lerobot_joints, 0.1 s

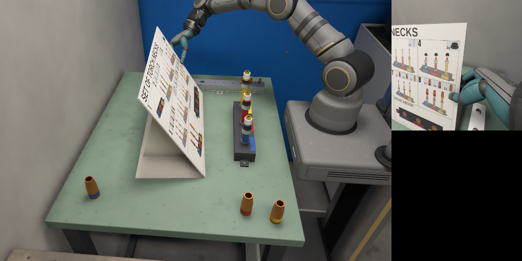R joints 45 53 10 57 42 75 -36, 545 -194 146, -16 70 -70, 98 5 -17, 0, tips 13 33 104, 20 46 105, 5 44 104. Torso joints 569. Base. Camera 402 747 627, 7 -76 -64, -100 -9 0
{"j1.pos": 44.8, "j2.pos": 53.2, "j3.pos": 10.0, "j4.pos": 57.0, "j5.pos": 42.1, "j6.pos": 75.3, "j7.pos": -35.6, "grip.pos": 0, "thumb_x.pos": 13.1, "thumb_y.pos": 33.0, "thumb_z.pos": 103.8, "index_x.pos": 19.9, "index_y.pos": 45.8, "index_z.pos": 105.3, "middle_x.pos": 5.5, "middle_y.pos": 43.5, "middle_z.pos": 103.9, "t1.pos": 569.0, "forward.pos": 0.0, "left.pos": 0.0, "turn_left.pos": 0.0}

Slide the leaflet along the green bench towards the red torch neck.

{"j1.pos": 44.8, "j2.pos": 53.8, "j3.pos": 10.0, "j4.pos": 56.0, "j5.pos": 42.0, "j6.pos": 75.7, "j7.pos": -35.4, "grip.pos": 0, "thumb_x.pos": 14.2, "thumb_y.pos": 43.3, "thumb_z.pos": 100.5, "index_x.pos": 18.3, "index_y.pos": 38.8, "index_z.pos": 102.4, "middle_x.pos": 5.4, "middle_y.pos": 40.4, "middle_z.pos": 102.4, "t1.pos": 569.0, "forward.pos": 0.2, "left.pos": 0.0, "turn_left.pos": 0.0}
